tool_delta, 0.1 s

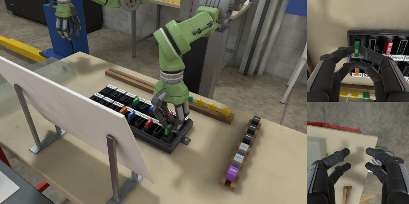R -383 414 1081, 0 100 0, 39 0 92, 32, tips 18 -24 146, 18 24 146, -18 24 146, -18 -24 146. L 70 456 515, 7 100 -4, -83 8 55, 1, tips 19 6 145, 18 -11 146, -18 -4 145, -18 4 145. Base. Camera 530, 2 59 80, 100 -4 0

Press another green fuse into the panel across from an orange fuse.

R500500500500500500501t500500500i500500500m500500500r500500500 L500501508500500500499t500462470i500553452m500546454r500452452 B500500500
